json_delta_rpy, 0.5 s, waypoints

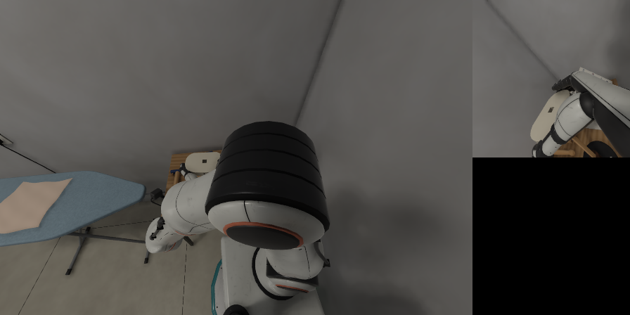R 431 224 424, 98 9 -18, 11 -99 8, 136, tips 19 -19 172, 31 153 175, 6 149 178, -21 177 161, -49 161 136. Base. Camera 17 148 920, 64 -8 -76, -13 -99 0

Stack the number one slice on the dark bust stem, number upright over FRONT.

{"arm": {"position": {"x": -2.6, "y": 6.4, "z": -6.3}, "rotation": {"roll": -2.2, "pitch": 1.5, "yaw": 1.4}, "grip": 0.98, "thumb": {"thumb_x": 0.2, "thumb_y": 7.9, "thumb_z": 2.1}, "index": {"index_x": 0.7, "index_y": 5.5, "index_z": -2.7}, "middle": {"middle_x": -0.1, "middle_y": -8.9, "middle_z": 0.6}, "ring": {"ring_x": 0.1, "ring_y": -0.1, "ring_z": 0.0}, "little": {"little_x": -0.9, "little_y": 2.9, "little_z": -2.7}}, "base": {"forward": 0.0, "left": -0.1, "turn_left": 0.0}}
